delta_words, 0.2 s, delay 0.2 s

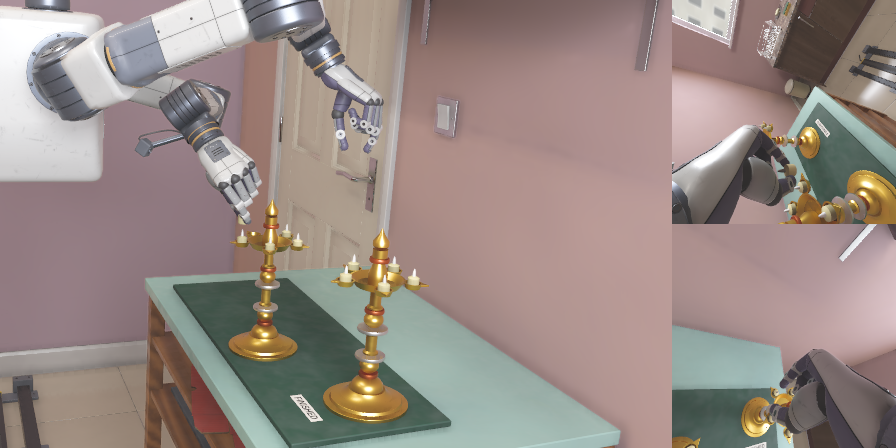R 53 206 1415, 0 100 0, 99 0 -11, 14, tips 15 26 125, 15 67 126, 6 43 74, -10 40 66, -22 39 59. L -136 346 1408, 45 87 21, -42 0 91, 5, tips 15 -33 124, 15 -61 126, 7 -45 65, -10 -42 58, -21 -41 53. Base. Camera 1440, 2 24 97, 100 -8 0

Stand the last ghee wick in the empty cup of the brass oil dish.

R right 0 close 1t500500500i500500500m500500499r500500500l501500499 L right 8 down 10 away 80 tipaway 0 close 5t500492498i501507498m500500500r500500500l501500500 B500500500
